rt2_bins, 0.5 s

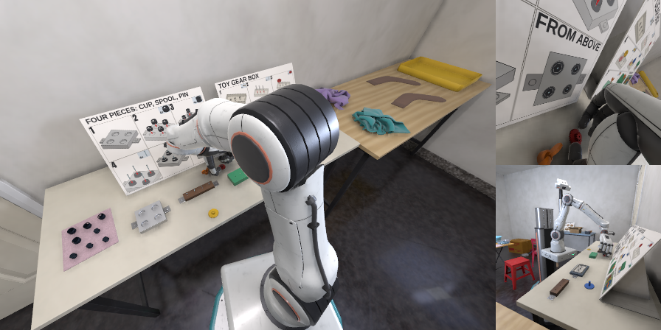R 558 108 0, -13 -16 -98, 77 -64 1, 15, tips 24 41 155, 24 93 156, 9 62 106, -14 57 94, -30 56 85. Base. Head -15 49. Camera 17 137 621, 64 -17 -75, -25 -97 0

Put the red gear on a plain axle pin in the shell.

0 128 128 128 128 128 128 244 128 130 128 128 124 128 128 128 128 128 128 128 128 128 128 128 128 128 128 128
